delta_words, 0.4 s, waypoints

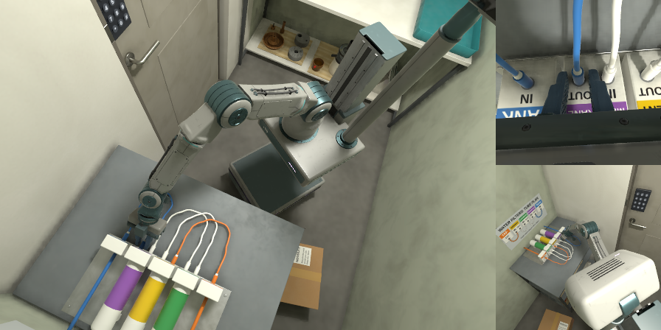R -267 954 74, -27 77 -58, 92 1 -40, 23. Base. Camera 1004, 9 93 36, 100 -10 0

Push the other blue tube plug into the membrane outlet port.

R right 2 up 3 tipleft 1 open 4 B500500500
